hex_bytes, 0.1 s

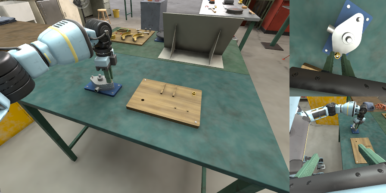R 209 25 95, -76 57 32, 25 -19 95, 110. L -163 352 507, 1 100 1, 8 -1 100, 20. Camera 422, 0 68 74, 100 0 0

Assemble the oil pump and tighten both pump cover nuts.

8008008008008008000008028028048018036C1D0E
